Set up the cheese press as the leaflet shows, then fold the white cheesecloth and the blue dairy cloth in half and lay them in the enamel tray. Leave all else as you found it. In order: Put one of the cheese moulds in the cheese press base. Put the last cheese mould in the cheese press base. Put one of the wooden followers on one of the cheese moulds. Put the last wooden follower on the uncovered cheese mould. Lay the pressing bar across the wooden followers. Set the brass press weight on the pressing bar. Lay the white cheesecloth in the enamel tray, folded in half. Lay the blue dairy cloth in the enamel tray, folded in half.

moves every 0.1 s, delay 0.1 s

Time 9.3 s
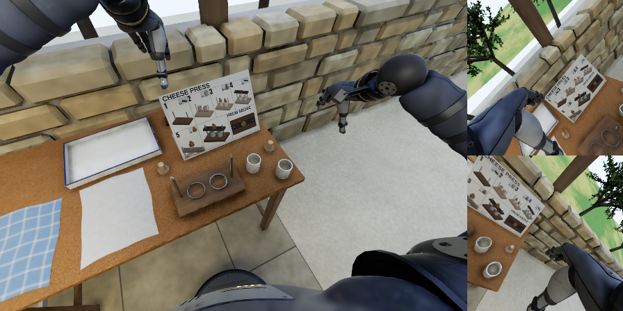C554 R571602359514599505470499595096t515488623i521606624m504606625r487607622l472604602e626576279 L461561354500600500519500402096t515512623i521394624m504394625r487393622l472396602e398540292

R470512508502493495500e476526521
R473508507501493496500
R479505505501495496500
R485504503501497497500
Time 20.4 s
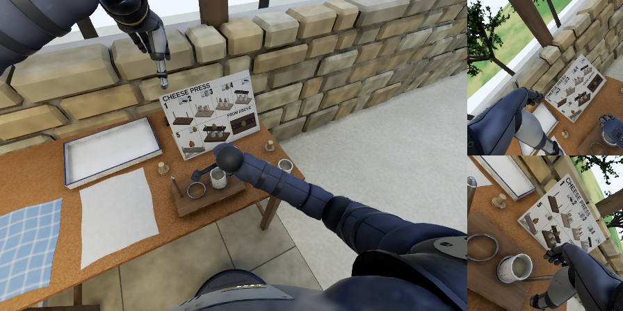C554 R495652349520598510457500590077t515501624i521593626m503593626r487593622l473592608e567620290 L461562354500600500519500402096t515512623i521394624m504394625r487393622l472396602e398540292

R544473510498500504500
R544477510497500504500
R545484510497500504500
R545500510498500504500
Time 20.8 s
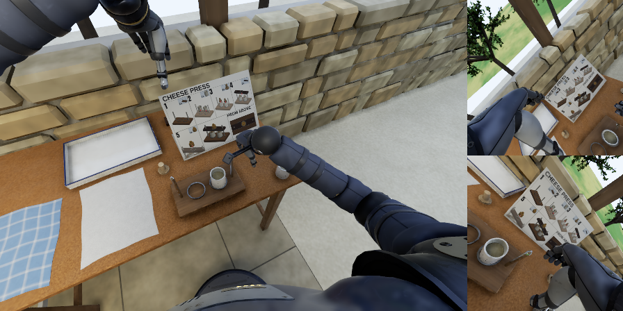C554 R515641353513599506457500590078t515501624i521593626m504593626r487593622l473592608e585615290 L461562354500600500519500402096t515512623i521394624m504394625r487393622l472396602e398540292

R544517510498500504500
R543527509498500504500
R541531509498500504500
R540532508498501503500
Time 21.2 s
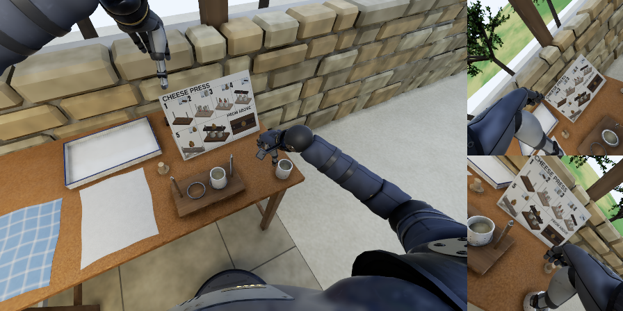C554 R534649357507600503456500590078t515501624i521593626m504593626r487593622l473592608e600610283 L461562354500600500519500402096t515512623i521394624m504394625r487393622l472396602e398540292

R538530508499501503500
R533526507499500503500
R527521506499500503500
R519515504499500502500
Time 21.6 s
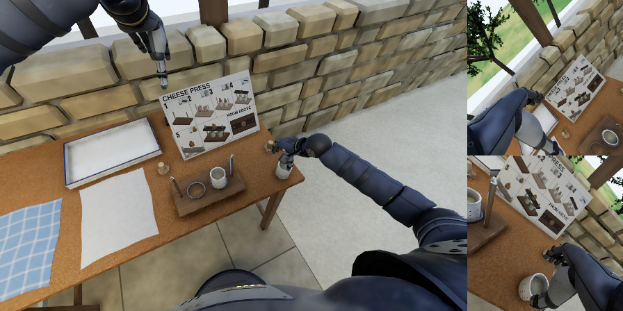C554 R549661361502600501457500590078t515501624i521593626m504593626r487593622l473592608e609606277 L461562354500600500519500402096t515512623i521394624m504394625r487393622l472396602e398540292

R512509502
R505504501500500501500
R501502500
hold
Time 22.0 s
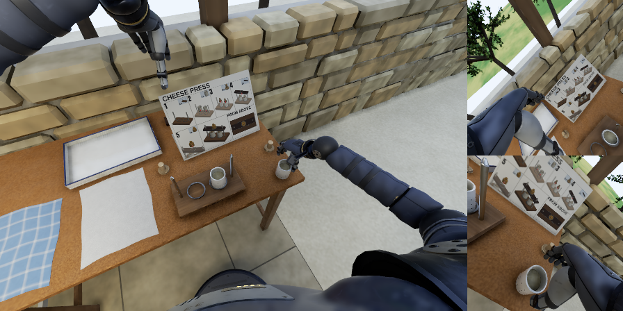C554 R554665362500600500457500590078t515501624i521593626m504593626r487593622l473592608e611605275 L461562354500600500519500402096t515512623i521394624m504394625r487393622l472396602e398540292

hold
hold
R500506500
R500514499
R500518499
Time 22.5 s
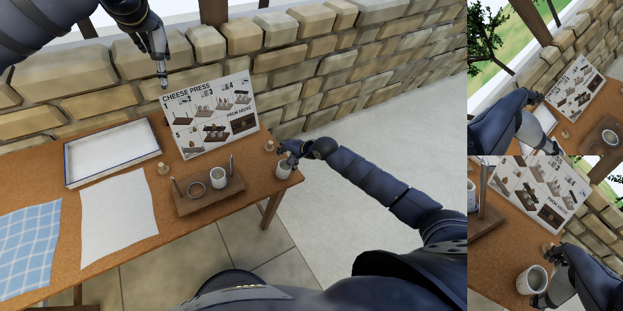C554 R554666362500600500457500590078t515501624i521593626m504593626r487593622l473592608e610605275 L461562354500600500519500402096t515512623i521394624m504394625r487393622l472396602e398540292

R500519499
R500515499500500499500
R500510499
R500505499
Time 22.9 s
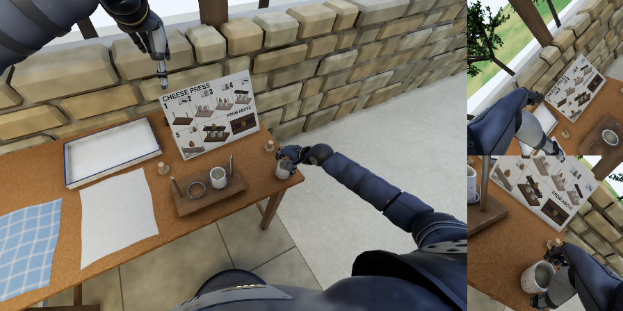C554 R554673361500600500457500590078t515501624i521593626m504593626r487593622l473592608e608608275 L461562354500600500519500402096t515512623i521394624m504394625r487393622l472396602e398540292

hold
R500500500
Rt500505500i500497500m500496500r500496500l500495501
Rt500513500i500489500m500488500r500488500l500487501
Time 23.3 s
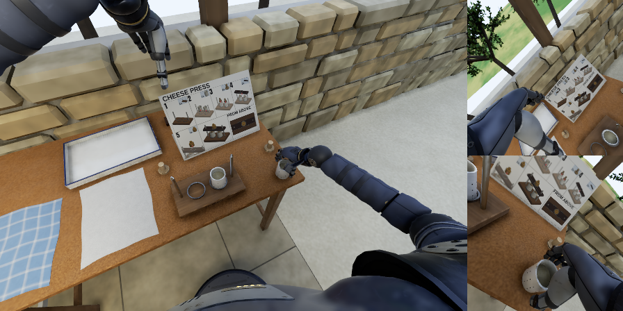C554 R554675361501600500457500590077t515501624i521593626m504593626r487593622l473592608e607608274 L461562354500600500519500402096t515512623i521394624m504394625r487393622l472396602e398540292

Rt500513500i500489500r500488500
Rt500512500i500489500m500488500r500488500l499493499
Rt500510500i500489500m500489500r500489500l499499499
Rt500502500i500499500m501499499r500497500l500501500
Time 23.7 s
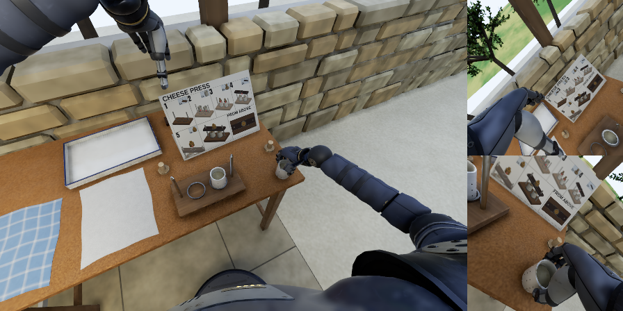C554 R554675361501600500457500590054t515512624i521581626m503581626r487579622l473578609e607608274 L461562354500600500519500402096t515512623i521394624m504394625r487393622l472396602e398540292

Rt501511499i499497500m501499499
Rt501520497i499494499m501497498
Rt501520497i499491499m500495499
Rt501521496i500488498m500491498r500498500l500497500
Ri500487498r500497500
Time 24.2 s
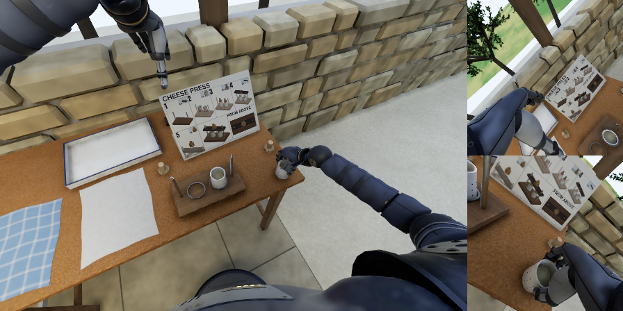C554 R554675361501600500457500590052t515515624i521582626m504582625r487577622l473579609e607608275 L461562354500600500519500402096t515512623i521394624m504394625r487393622l472396602e398540292

Rt501520497
hold
R500498500
R499489499
R495479497
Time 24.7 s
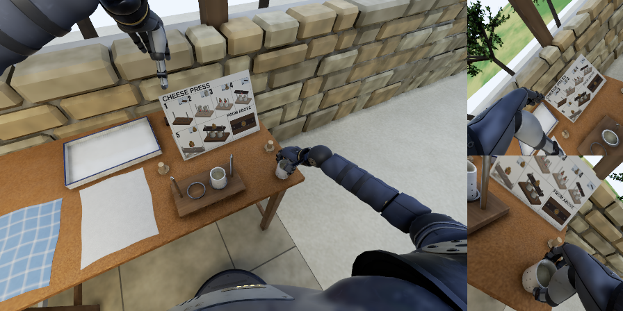C554 R554675361501600500457500590052t515514624i522581625m504582625r487574622l473577609e607608274 L461562354500600500519500402096t515512623i521394624m504394625r487393622l472396602e398540292

R483473490
R469473482e500501500
R460476476
R456481474
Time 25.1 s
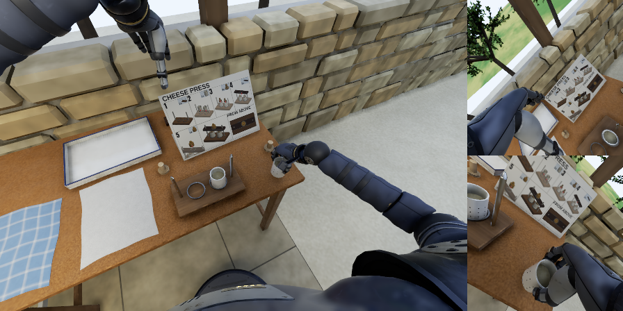C554 R546665357501600500457500590052t515514624i522581625m504582625r487574622l473577609e608607274 L461561354500600500519500402096t515512623i521394624m504394625r487393622l472396602e398539292

R454487473
R454493473
R454496473
R454497473
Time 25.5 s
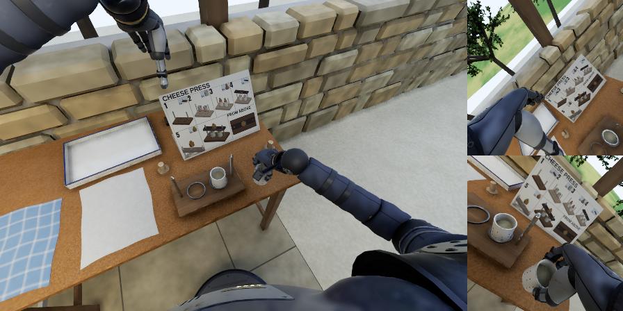C554 R524659344501600500457500590052t515514624i522581625m504581625r487574622l473577609e601614273 L461561354500600500519500402096t515512623i521394624m504394625r487393622l472396602e398539292

R454498472
R454498472
R453497472
R453497473
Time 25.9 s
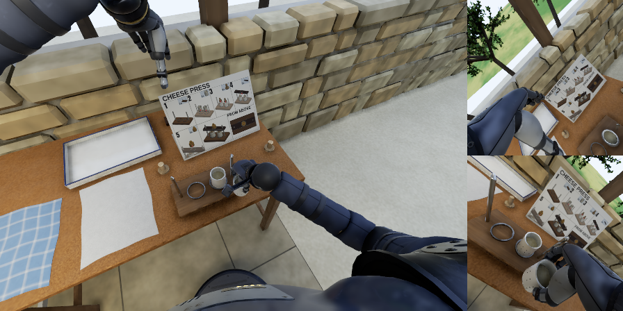C554 R504658331501600500457500590052t515514624i522581625m504581625r487574622l473577609e586623272 L461561354500600500519500402096t515512623i521394624m504394625r487393622l472396602e398539292

R454497473e462512497
R454498474e462509497
R452499481e458507500
R452499492
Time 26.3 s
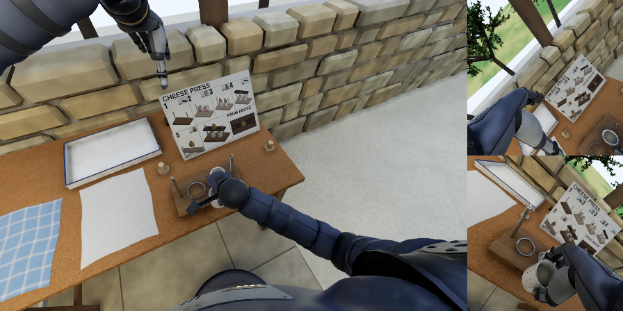C554 R483657320501600500457500590052t515514624i522581625m504581625r487574622l473577609e569629270 L461562354500600500519500402096t515512623i521394624m504394625r487393622l472396602e398540292

R458501514
R467503532
R477504538
R484505534500500501500
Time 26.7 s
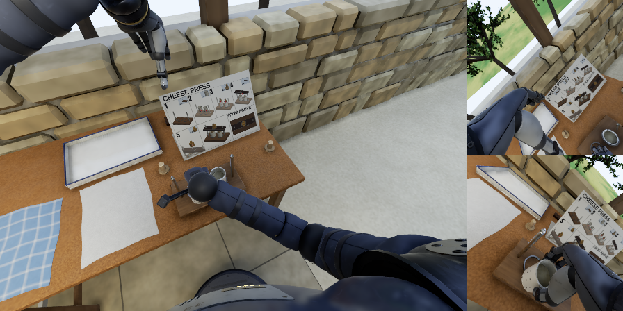C554 R466658328501600500457501590052t515514624i522581625m504581625r487574622l473577609e551629275 L461562354500600500519500402096t515512623i521394624m504394625r487393622l472396602e399540292

R492507521t500521496
R498509509
R500506503
hold
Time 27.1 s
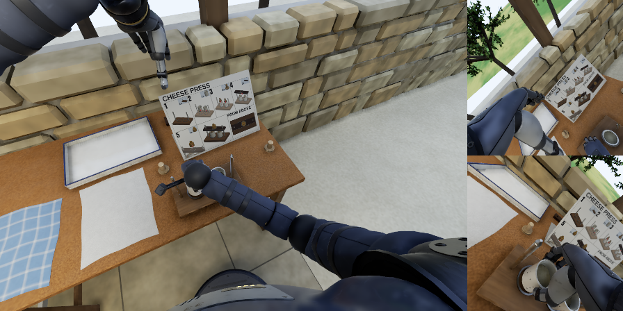C554 R462662335501600500457501590052t515514624i522581625m504581625r487574622l473577609e545626280 L461562354500600500519500402096t515512623i521394624m504394625r487393622l472396602e398540292

hold
hold
hold
hold
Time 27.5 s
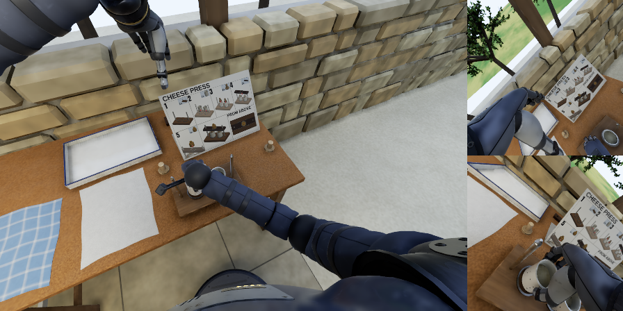C554 R462662336500600500457500590052t515514624i522581625m504581625r487574622l473577609e546626280 L461562354500600500519500402096t515512623i521394624m504394625r487393622l472396602e398540292

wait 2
R500504501
R500508501
R500510500
R500509500
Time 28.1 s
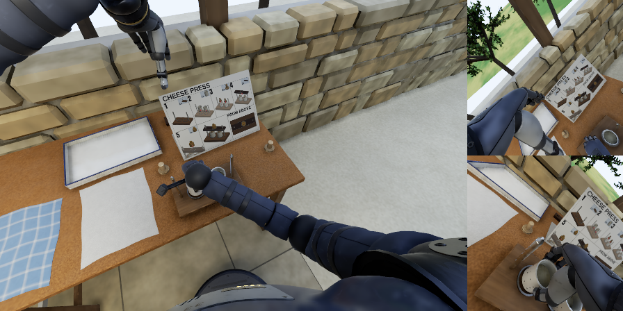C554 R462664336500600500457500590052t515514624i522581625m504582625r487574622l473577609e546627280 L461562354500600500519500402096t515512623i521394624m504394625r487393622l472396602e398540292

R500507500
R500505500
R500503500
hold
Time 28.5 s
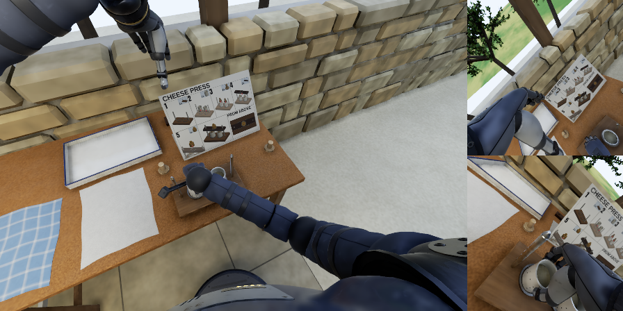C554 R462668336500600500457500590052t515514624i522581625m504582625r487574622l473577609e546627279 L461562354500600500519500402096t515512623i521394624m504394625r487393622l472396602e398540292

hold
R501501499t500515498i499491499m500494499
Rt500505500i500497500m500498500
Rt500499500i500501500m500501500r500501500l500501500
Rt500498500i500502500m500502500r500502500l500503500
Rt500497500i500503500m500503500r500504500l500504500
Rt500496500i500504500m500504500r500505500l500505500
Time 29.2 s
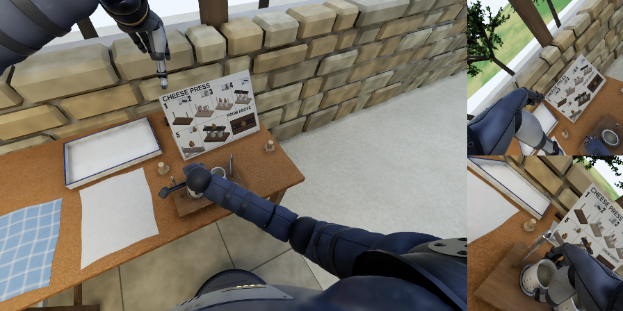C554 R462668336500600500457500590055t515513624i522583625m504583625r487575622l473577609e546627279 L461562354500600500519500402096t515512623i521394624m504394625r487393622l472396602e398540292

Rt500490500i500509500m500508500r500515500l500511499
Ri500506500m500505500
hold
Rt500498500i499500500
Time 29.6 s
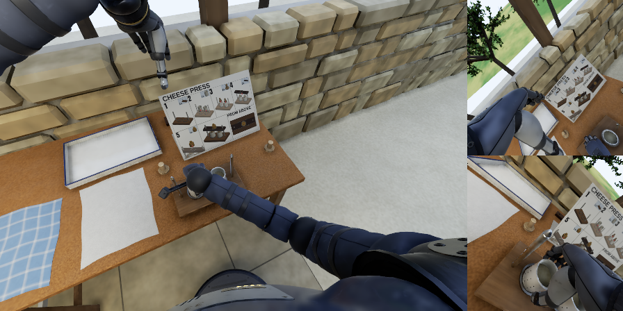C554 R462668336500600500457500590072t515504624i522591625m503591625r487589622l472589609e546627279 L461562354500600500519500402096t515512623i521394624m504394625r487393622l472396602e398540292

hold
hold
R500490500t500501500
R501480501t500504500i500496500m501496500r500496500l500495501e502497508
R509471507500500499500t500512500i500488500m501488500r500488500l500493501
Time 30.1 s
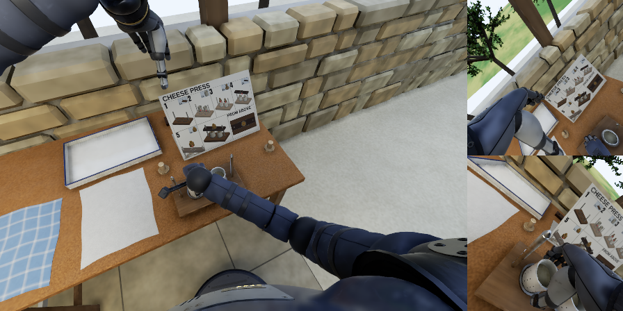C554 R462668336500600500457500590074t515502624i521591625m503591625r487591622l473590608e546627279 L461562354500600500519500402096t515512623i521394624m504394625r487393622l472396602e398540292

R518466513500500498500t500512500i500488500m500488500r500488500l500493500
R525465519501500498500t500511500i500489500m500490500r500490500l500495500
R530468523501500498500t500503500i500495500l500496500
R532469524501500497500t500502500i500497500l500496500e519489520
